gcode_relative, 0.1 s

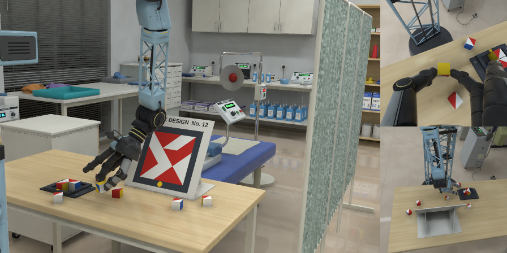R 457 -173 77, -49 40 -77, 64 77 -1, 26, tips 0 -26 176, 30 109 169, 0 24 178, -30 114 166. Camera -816 -766 559, 95 23 -20, 24 -97 3

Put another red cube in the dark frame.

G91 G1 X3.0 Y12.6 Z11.3 A-4.7 B-0.5 C-1.6 S11.2
M100 (index) 0.0 0.1 1.3
M100 (ring) 0.0 1.9 -0.8
